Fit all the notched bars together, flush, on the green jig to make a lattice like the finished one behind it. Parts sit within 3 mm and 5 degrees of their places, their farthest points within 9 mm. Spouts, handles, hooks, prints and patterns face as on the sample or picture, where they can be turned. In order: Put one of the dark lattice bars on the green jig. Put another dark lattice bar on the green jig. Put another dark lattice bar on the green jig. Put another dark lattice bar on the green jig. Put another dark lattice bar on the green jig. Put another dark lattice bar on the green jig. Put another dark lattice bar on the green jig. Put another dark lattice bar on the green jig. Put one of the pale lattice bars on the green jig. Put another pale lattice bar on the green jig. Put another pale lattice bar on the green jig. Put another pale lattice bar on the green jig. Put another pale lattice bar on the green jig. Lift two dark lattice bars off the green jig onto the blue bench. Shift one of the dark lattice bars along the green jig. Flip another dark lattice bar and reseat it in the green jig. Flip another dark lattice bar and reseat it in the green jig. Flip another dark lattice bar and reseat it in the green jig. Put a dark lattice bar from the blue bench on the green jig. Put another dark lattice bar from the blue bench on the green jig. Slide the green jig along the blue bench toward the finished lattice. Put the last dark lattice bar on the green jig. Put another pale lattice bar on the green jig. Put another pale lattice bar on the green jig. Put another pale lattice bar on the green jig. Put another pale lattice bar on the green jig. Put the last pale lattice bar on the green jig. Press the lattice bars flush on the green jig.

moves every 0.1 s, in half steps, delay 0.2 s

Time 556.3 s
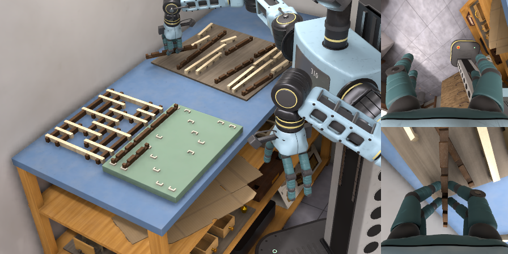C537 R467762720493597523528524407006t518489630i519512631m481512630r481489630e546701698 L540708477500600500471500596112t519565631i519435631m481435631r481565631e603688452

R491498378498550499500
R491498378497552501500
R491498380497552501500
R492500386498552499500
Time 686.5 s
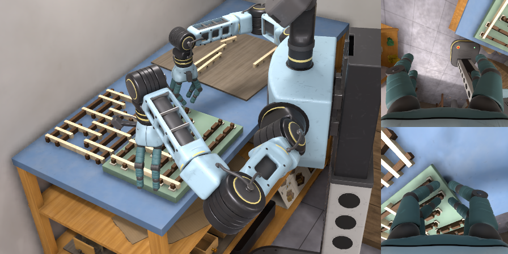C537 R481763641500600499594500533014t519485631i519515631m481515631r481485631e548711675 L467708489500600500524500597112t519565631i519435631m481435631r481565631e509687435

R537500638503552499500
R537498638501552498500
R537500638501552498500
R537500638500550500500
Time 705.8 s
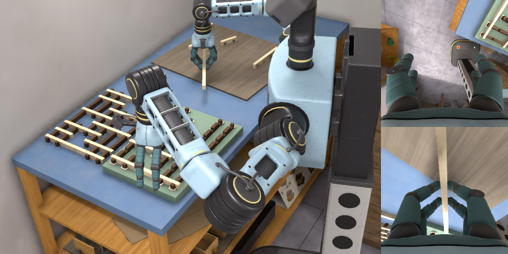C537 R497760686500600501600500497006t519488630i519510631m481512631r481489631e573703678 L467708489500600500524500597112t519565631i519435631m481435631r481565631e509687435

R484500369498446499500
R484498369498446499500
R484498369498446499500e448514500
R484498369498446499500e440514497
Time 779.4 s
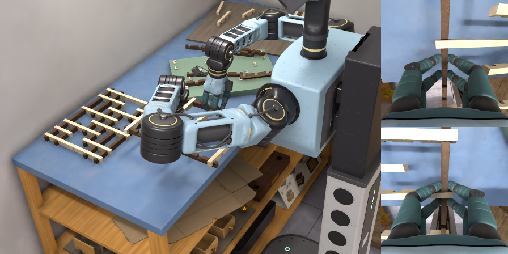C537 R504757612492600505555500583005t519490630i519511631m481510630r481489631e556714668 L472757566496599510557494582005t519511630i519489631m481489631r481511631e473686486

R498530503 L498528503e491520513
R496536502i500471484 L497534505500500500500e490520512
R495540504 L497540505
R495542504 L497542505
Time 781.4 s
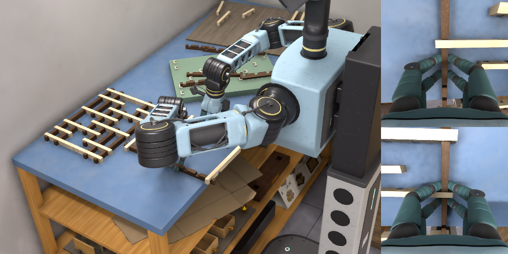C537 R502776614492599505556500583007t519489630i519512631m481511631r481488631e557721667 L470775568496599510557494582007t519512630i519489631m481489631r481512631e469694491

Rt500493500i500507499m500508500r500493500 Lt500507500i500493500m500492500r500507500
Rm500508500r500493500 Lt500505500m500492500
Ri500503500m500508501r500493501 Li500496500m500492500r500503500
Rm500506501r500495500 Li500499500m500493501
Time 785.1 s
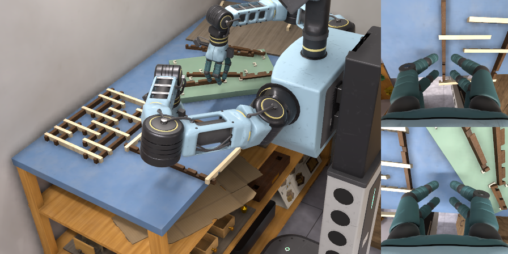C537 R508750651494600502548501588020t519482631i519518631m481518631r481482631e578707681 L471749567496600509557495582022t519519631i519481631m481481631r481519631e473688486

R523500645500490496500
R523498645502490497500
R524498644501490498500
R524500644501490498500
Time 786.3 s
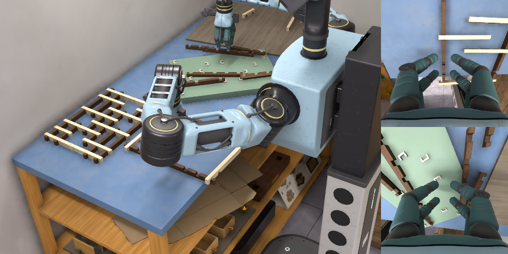C537 R518755717500600499535501594020t519482631i519518631m481518631r481482631e588706683 L471749567496600509557495582022t519519631i519481631m481481631r481519631e473688486

R508528548503496499500
R504518527
R503510514
hold
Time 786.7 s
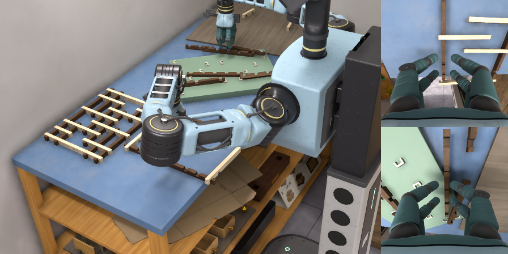C537 R520761728500600499533501595020t519482631i519518631m481518631r481482631e582707682 L471749567496600509557495582022t519519631i519481631m481481631r481519631e473688486

hold
hold
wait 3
R500498496
hold
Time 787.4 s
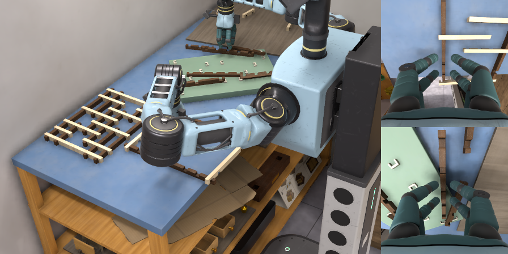C537 R520762729500600500532500595020t519482631i519518631m481518631r481482631e580708682 L471749567496600509557495582022t519519631i519481631m481481631r481519631e473688486

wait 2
R499510494
R498522492
R498532492
R500536496
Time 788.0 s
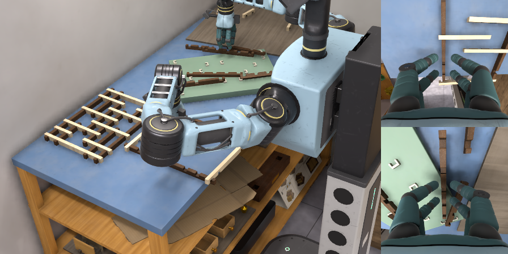C537 R520762729500600500532500595020t519482631i519518631m481518631r481482631e580708682 L471749567496600509557495582022t519519631i519481631m481481631r481519631e473688486

R501530498
R501522498
R501512498
hold
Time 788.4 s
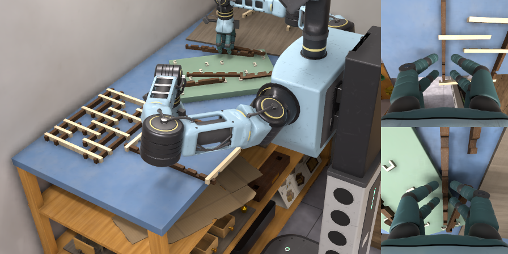C537 R520768728501600500532500595020t519482631i519518631m481518631r481482631e580710681 L471749567496600509557495582022t519519631i519481631m481481631r481519631e473688486

hold
Rt500506500i500495500m500494500r500506500
hold
Rt500506500
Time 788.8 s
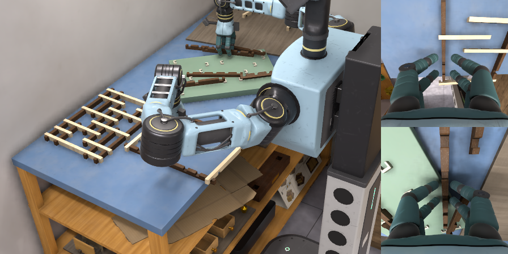C537 R520769728500600500532500595020t519482631i519518631m481518631r481482631e580710681 L471749567496600509557495582022t519519631i519481631m481481631r481519631e473688486

Rt500506500i500495501m500494500r500506500
Ri500495500m500499499r500501499
Rt500505498i500493498m500492497r500508497
Rt500509495i500486493m500485493r500515493
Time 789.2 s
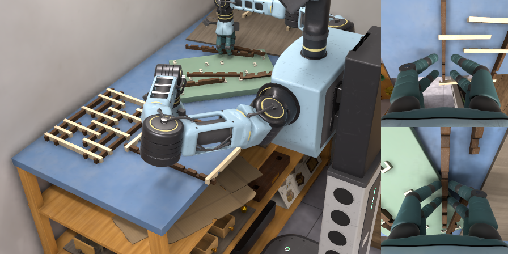C537 R520769728500600500532500595010t519488632i519514631m481513632r481487632e580710681 L471749567496600509557495582022t519519631i519481631m481481631r481519631e473688486

Rt500513493i500480489m500479490r500520490
hold
R502490497t500512494
R502482497m500481491
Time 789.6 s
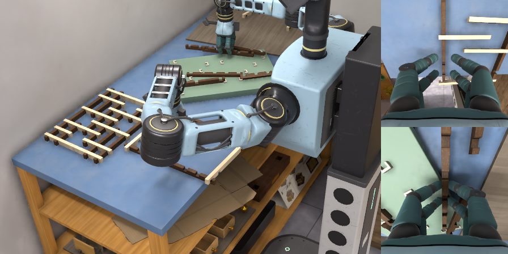C537 R520769729500600500532500595006t519490631i519512631m481512631r481489631e580710681 L471749567496600509557495582022t519519631i519481631m481481631r481519631e473688486

R502466497
R501456491502496501500
R500456478500490500500
R499462461500482500500
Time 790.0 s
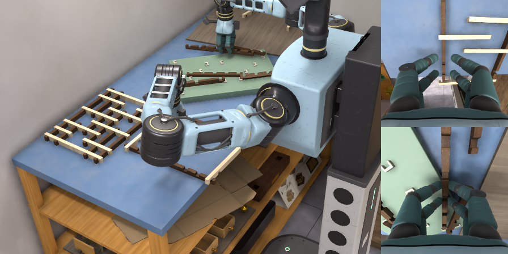C537 R520767728500600500532500595006t519490631i519512631m481512631r481489631e580710681 L471749567496600509557495582022t519519631i519481631m481481631r481519631e473688486

R499472435500472500500
R498482413500464500500
R496492398500458500500
R497496394497454501500e537500505
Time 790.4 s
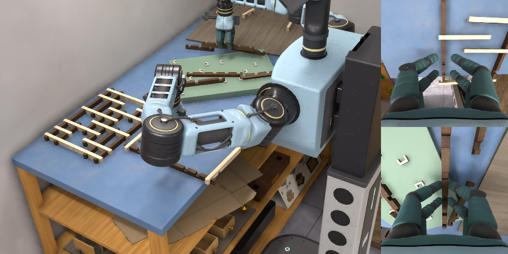C537 R519761724500600501525499597006t519490630i519512631m481512631r481489631e584708683 L471749567496600509557495582022t519519631i519481631m481481631r481519631e473688486

R496502402497456501500e527500503
R497508415498462499500e518498502
R498518437498470499500
R498524456498478499500
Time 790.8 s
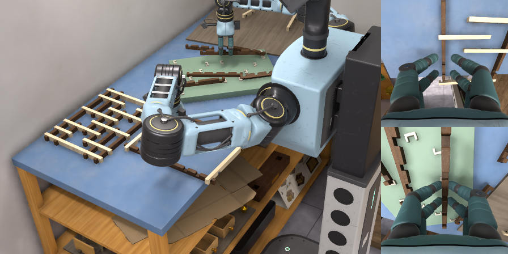C537 R518760709500600501502499600006t519490630i519512631m481512631r481489631e591708684 L471749567496600509557495582022t519519631i519481631m481481631r481519631e473688486

R500524474
R501522487
R503514492
R502508497
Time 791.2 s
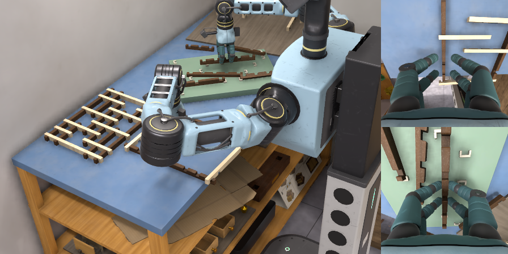C537 R518763700500600500488500599006t519490630i519512631m481512631r481489631e592708684 L471749567496600509557495582022t519519631i519481631m481481631r481519631e473688486

hold
hold
R501500498
hold
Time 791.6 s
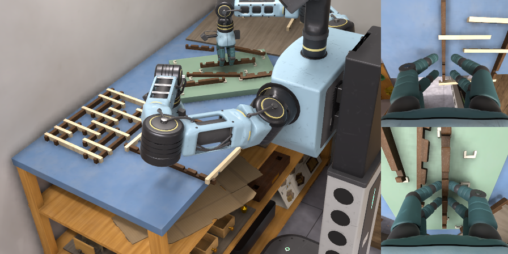C537 R518765700500600500487500599006t519490630i519512631m481512631r481489631e593709684 L471749567496600509557495582022t519519631i519481631m481481631r481519631e473688486

hold
R501504498500496500500
R501510498500494500500
R503514499t500511495m500481490r500518491
R503514499
R501514498
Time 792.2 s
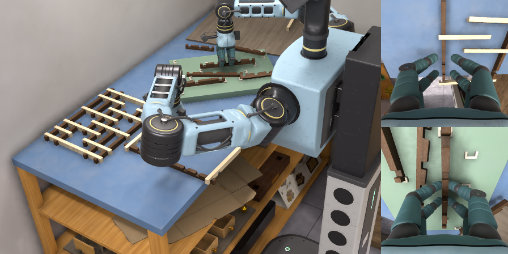C537 R518767700500600500485500599006t519490630i519512631m481512631r481489631e592709684 L471749567496600509557495582022t519519631i519481631m481481631r481519631e473688486

R501512498
R501510498
R501506498t500508497i500486494m500485494r500514494
Rt500503499i500495498m500495498r500505498
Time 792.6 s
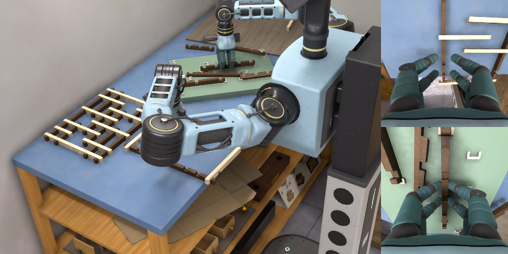C537 R518769700500600500484500599006t519490631i519512630m481512631r481489631e592710684 L471749567496600509557495582022t519519631i519481631m481481631r481519631e473688486

Rt500499500i500501500m500501500r500499500
R501504498t500497500i500503500m500503500r500497500
Rt500495500i500505500m500505500r500495500
Rt500493500i500506500m500505500r500494500
Rt500495500i500504500m500505500
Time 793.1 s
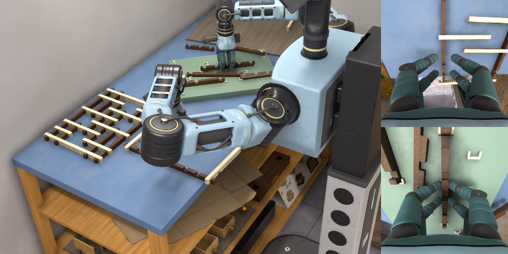C537 R518769700500600500485500599010t519488631i519514631m481514631r481487631e592710683 L471749567496600509557495582022t519519631i519481631m481481631r481519631e473688486

Ri500501500r500495500
Rm500504500
hold
Rr500499500
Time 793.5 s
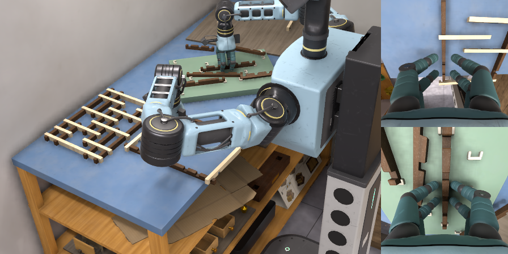C537 R518770700500600500484500599021t519482631i519519631m481518631r481482631e592711683 L471749567496600509557495582022t519519631i519481631m481481631r481519631e473688486

Rt500501500i500498500m500498500r500502500
Rt500505499i500493498m500491498r500508498
Rt500509497i500487495m500486495r500514495
Rt500499501i500501501m500500501r500499501
Rt500496501i500505502r500495502
Rt500494502i500507503m500507503r500494503
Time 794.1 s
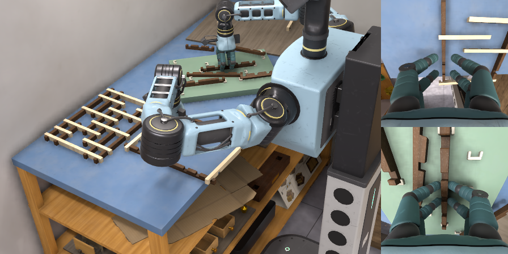C537 R518770700500600500485500599009t519487629i519513629m481512629r481487629e592711683 L471749567496600509557495582022t519519631i519481631m481481631r481519631e473688486

Ri500504501m500504501r500497501
R501492498i500501500r500498500
R501486498m500502500r500498500
R501472498m500501500r500499500
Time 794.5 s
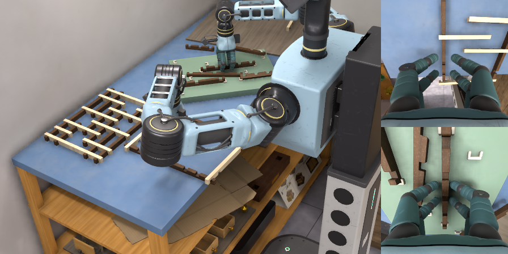C537 R518770700500600500485500599020t519482631i519518631m481518631r481483631e592710683 L471749567496600509557495582022t519519631i519481631m481481631r481519631e473688486

R503464499t500501500m500499500
R508464505501504498500m500499500
R516470512501512498500t500497500i500503500m500502500r500498500
R527480524500522496500t500497500
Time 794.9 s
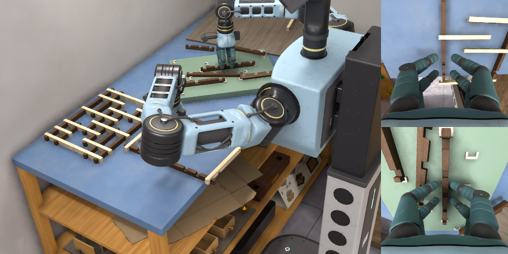C537 R518766700500600500485500599020t519482631i519518631m481519631r481481631e593710684 L471749567496600509557495582022t519519631i519481631m481481631r481519631e473688486

R538488536499532497500r500498500
R555494552499540497500
R569496563499546497500
R578498571499548497500
